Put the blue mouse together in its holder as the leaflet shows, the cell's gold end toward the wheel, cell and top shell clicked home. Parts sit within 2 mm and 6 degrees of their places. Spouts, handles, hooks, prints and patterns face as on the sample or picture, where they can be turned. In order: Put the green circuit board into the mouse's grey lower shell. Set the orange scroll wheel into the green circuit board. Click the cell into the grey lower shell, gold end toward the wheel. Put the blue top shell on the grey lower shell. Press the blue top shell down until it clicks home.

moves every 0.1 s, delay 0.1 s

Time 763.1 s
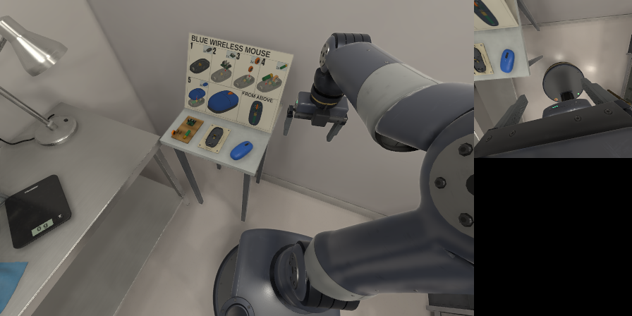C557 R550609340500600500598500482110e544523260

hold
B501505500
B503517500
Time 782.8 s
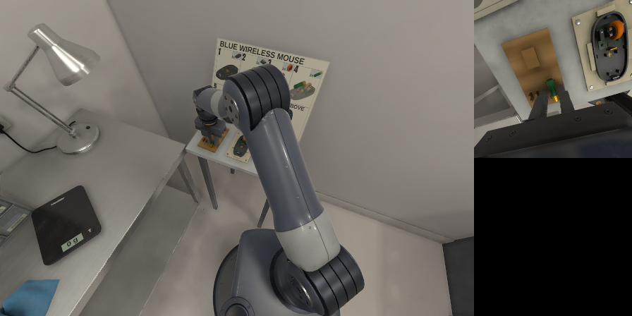C557 R475667377500600500591500458023e509558318

hold
R500499499500500500477
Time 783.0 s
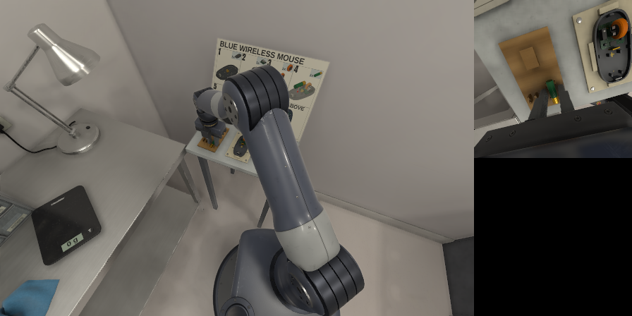C557 R475668377500600500591500458023e508558318

hold
hold
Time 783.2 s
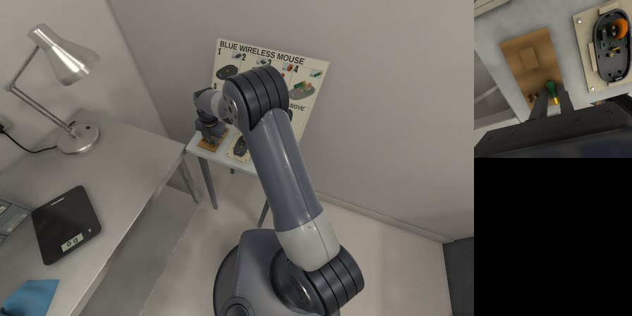C557 R475668377500600500591500458018e508558318

hold
hold
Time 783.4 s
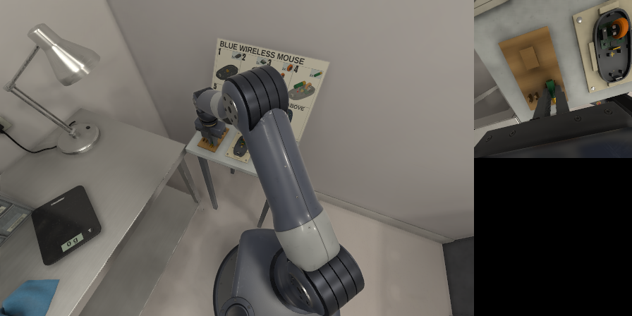C557 R475668377500600500591499458012e508558318

hold
R501492499
R501483499
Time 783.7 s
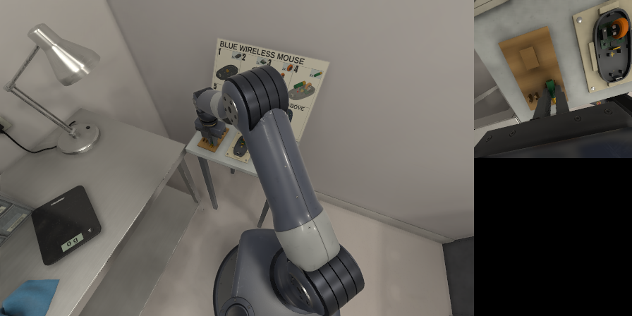C557 R475668377501600500591499458012e508558318

R502477499500497501500
R503476499500493500500
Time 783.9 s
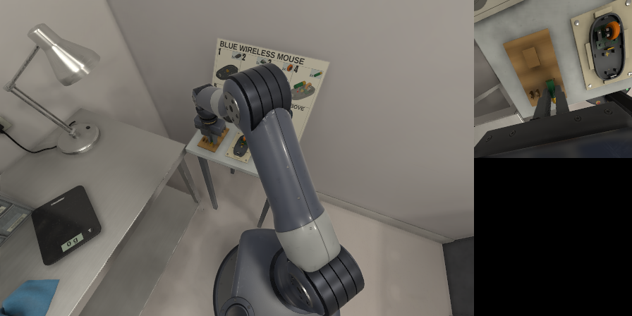C557 R475662377500600500592500460012e510555316

R507485498500482500500
R509494497500470500500
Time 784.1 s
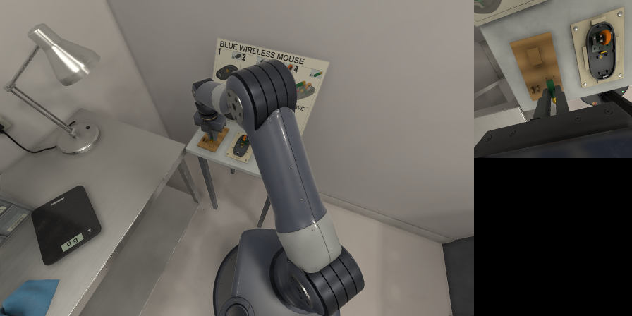C557 R475659377500600500594500466012e510554315

R513499496500462500500
R514499496500458500500
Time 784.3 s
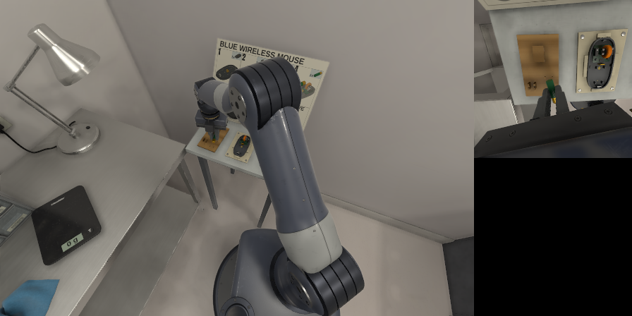C557 R479659376500600500600500499012e512552314

R515499495500456500500
R515499495500455500500
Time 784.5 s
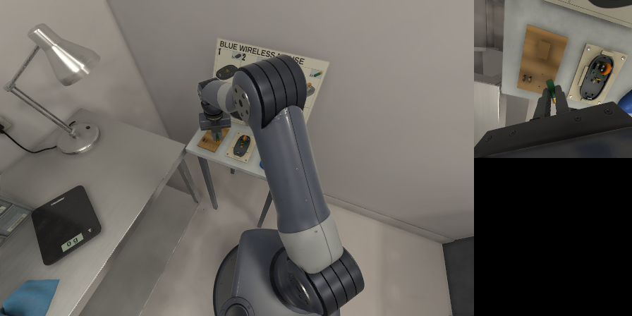C557 R481659376500600500597500523012e513552314

R514499495500455499500
R514499496500456499500
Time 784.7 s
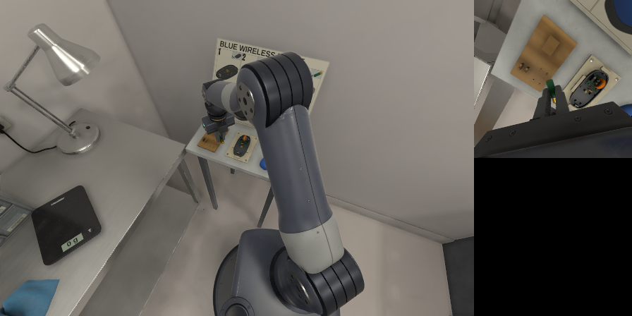C557 R484659374500600500579500561012e515550313

R515500496500455500500
R515499496499455500500
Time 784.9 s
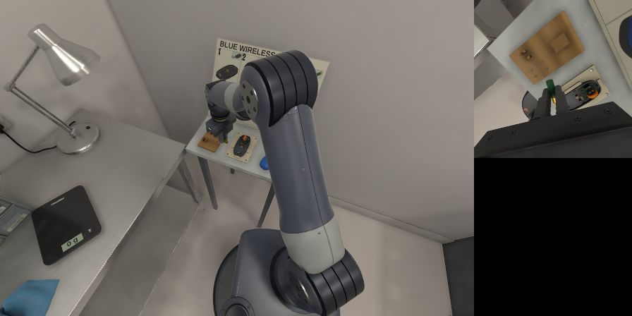C557 R487659374500600500561500579012e516549313

R514499495500455500500
R515499495500455500500
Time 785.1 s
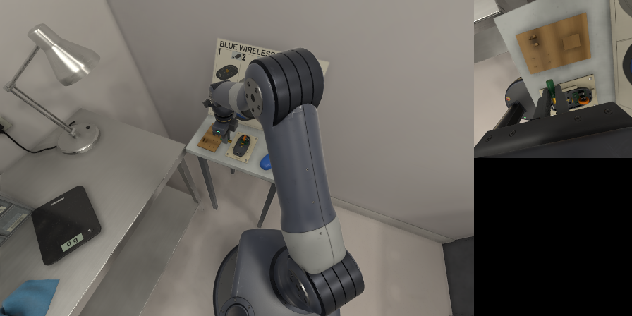C557 R490659373500600500532500595012e517548312

R515499495500455500500
R514499496500455500500
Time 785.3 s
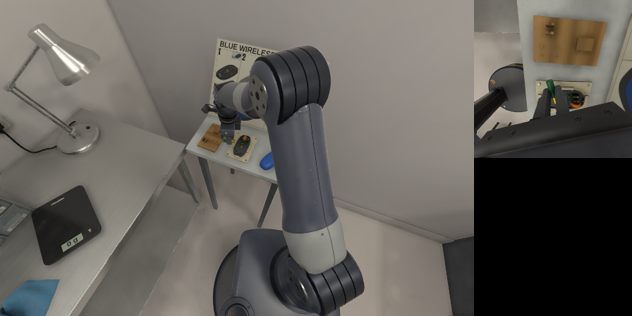C557 R494659372500600500489500599012e520546311

R514499496500455500500
R515499495500456499500
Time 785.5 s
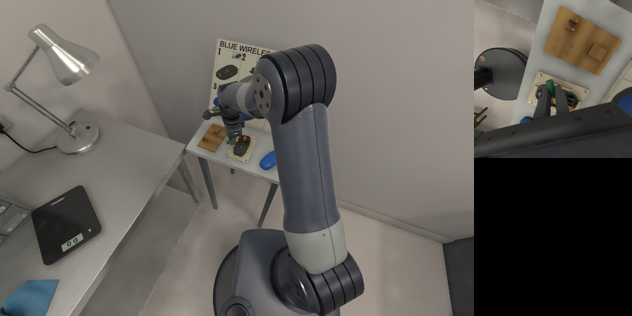C557 R496659372500600500465500594012e521546311

R515499495500455500500
R514500496500457500500
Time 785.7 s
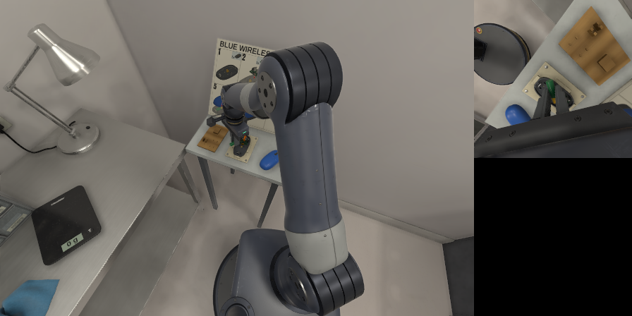C557 R499659371500600500436500577012e522545310

R512504497500465500500
R508508497500474500500
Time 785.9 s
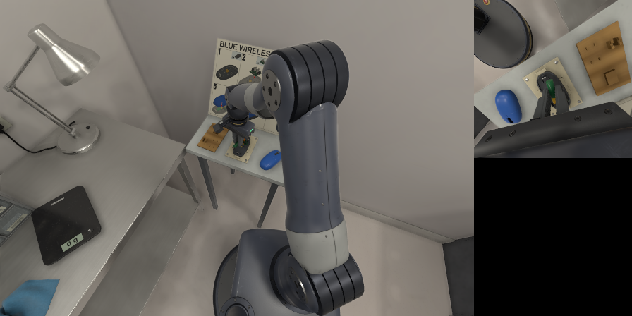C557 R502659370500600500416500554012e523544310

R505510498500485500500
R502510499500494500500
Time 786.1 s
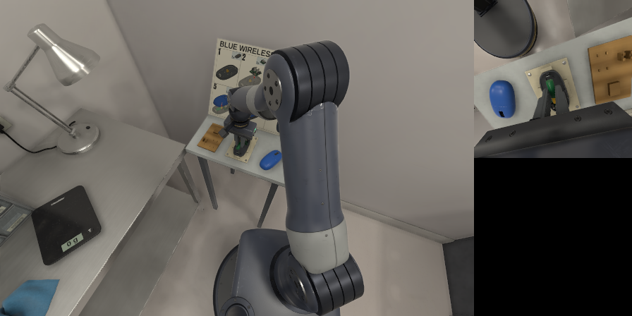C557 R503661370500600500408500539012e524545311

R501506499
hold
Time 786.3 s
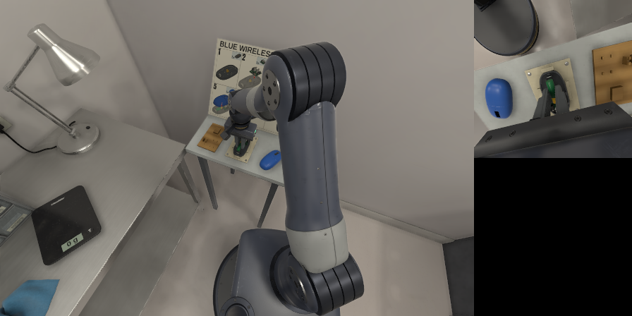C557 R503664370500600500407500536012e524546312

R501499499
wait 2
R501500499
R501501500
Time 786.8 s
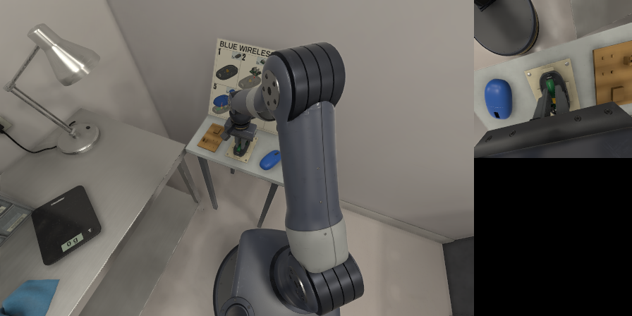C557 R503664370500600500407500537012e524546312

R501503500
R501504500
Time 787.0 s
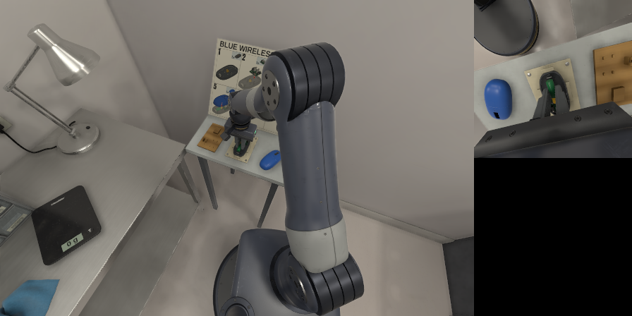C557 R503664370500600500407500537012e524546313

R501505499
R501507499
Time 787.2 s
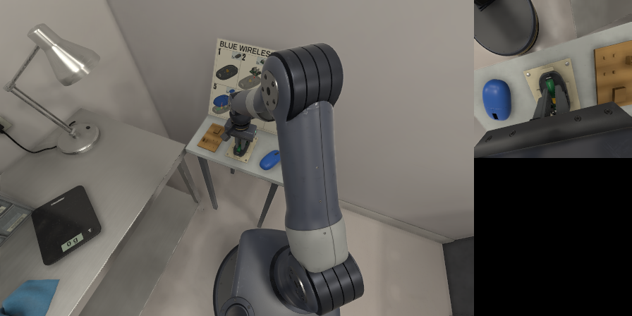C557 R503665370500600500407500537012e523547313

R501508499
R501508499500501500500
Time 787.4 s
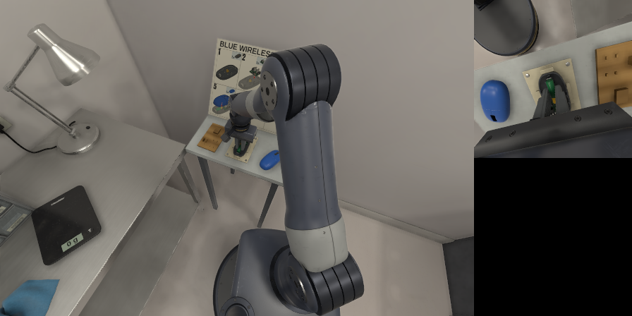C557 R503667370500600500407500537012e523547314

R501512499
R501515499500500500500
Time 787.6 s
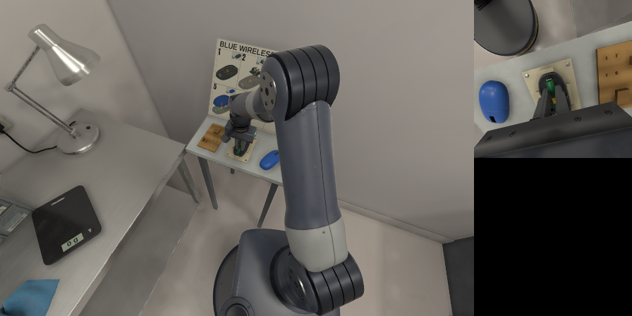C557 R503667370500600500407500537012e523548314

R501516499
R501517498
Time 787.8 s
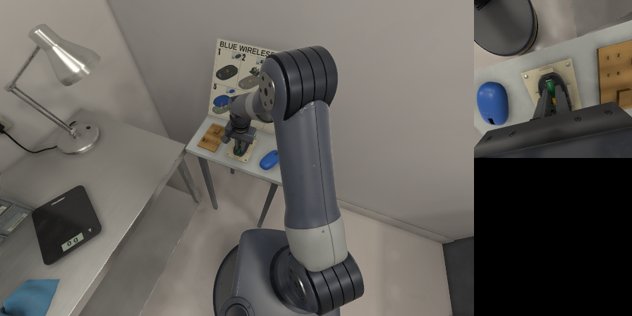C557 R503668370500600500407500537012e523548315

R501518498
hold
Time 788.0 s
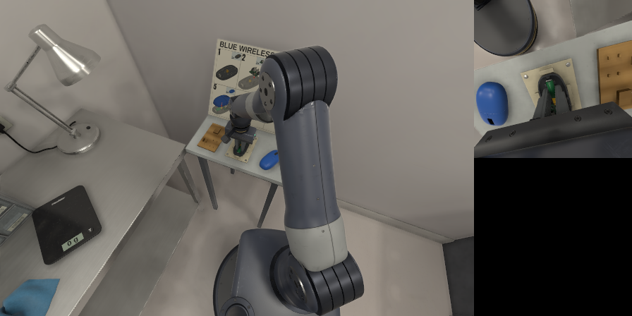C557 R503668371499600500407499537012e523548316

hold
hold
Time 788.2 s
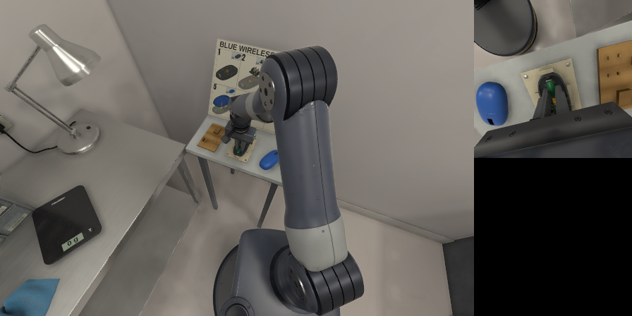C557 R503668371499600500407499537012e523548316

R501514498
R501510498
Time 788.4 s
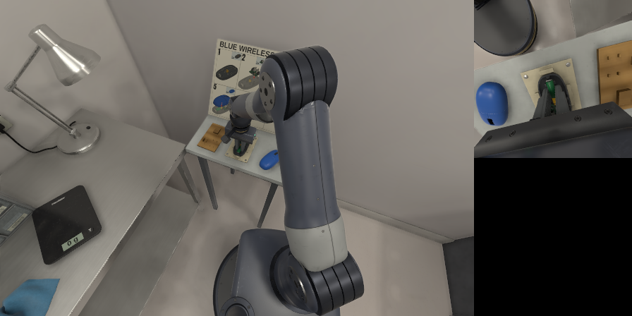C557 R503668371499600501407499537012e523548316

R501505498
R501501498499500499510
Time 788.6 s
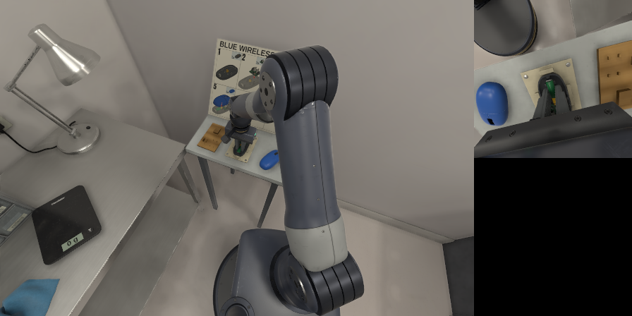C557 R503668370500600500407499537012e523548315

R501500498500500500508
R501500499500500500500
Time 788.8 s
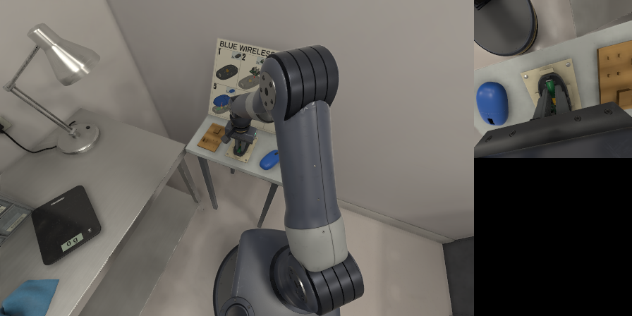C557 R503668370500600500407500537012e523548314

R501499499
hold
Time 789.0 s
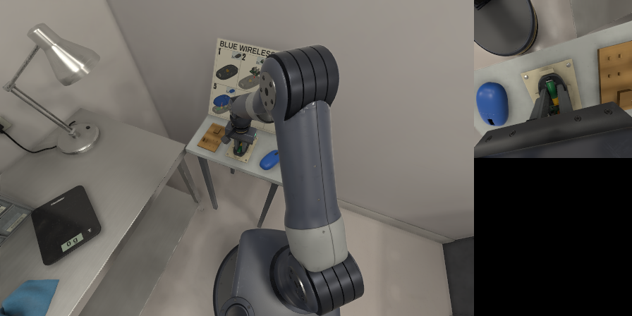C557 R503668370500600500407500537020e523548314

hold
hold
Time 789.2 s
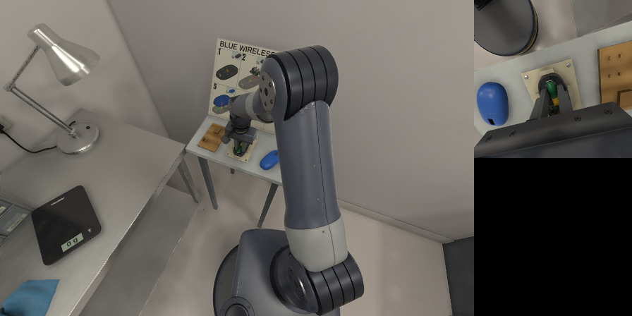C557 R503668370500600500407500537020e523548314

R501493499
R501486499
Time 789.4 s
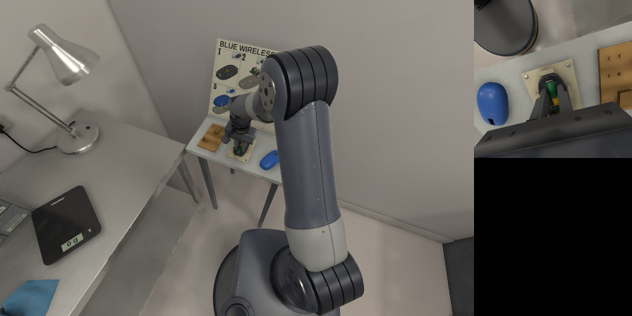C557 R503668370500600500407500537020e523548314

R503480499500501500500
R506479497500502500540
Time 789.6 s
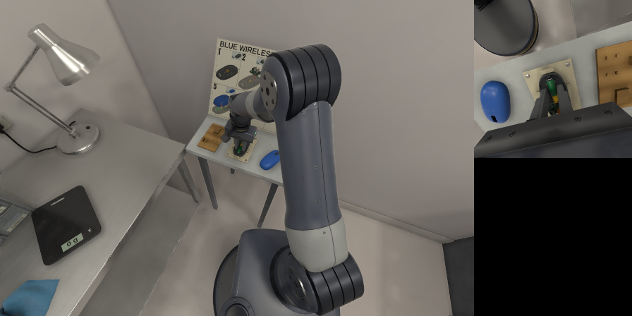C557 R503665370500600500407500537020e523547313

R517485493500506500540
R528495488500511500540
